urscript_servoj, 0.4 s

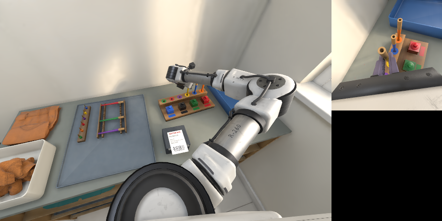R joints 58 104 -108 104 52 -74 102, 844 -193 959, 50 -51 -70, -70 -71 1, 11. Torso joints 677. Base. Camera 246 -6 1463, 62 -5 -78, -7 -100 0
servoj([1.0097, 1.8194, -1.8851, 1.8098, 0.9142, -1.2850, 1.7860])
rq_move(229)
set_torso([0.677])
set_base([0.000, 0.000, 0.0000])

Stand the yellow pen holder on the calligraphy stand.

servoj([0.9911, 1.7785, -1.9363, 1.7954, 0.8610, -1.2650, 1.8247])
rq_move(255)
